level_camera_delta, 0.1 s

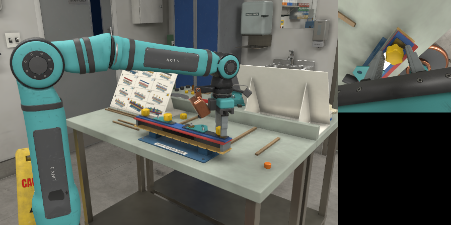R 170 369 968, 0 100 0, 15 0 -99, 44. Base. Camera 477, -1 30 96, 100 3 0

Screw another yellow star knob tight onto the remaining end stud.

R500500500500498500500 B500500500
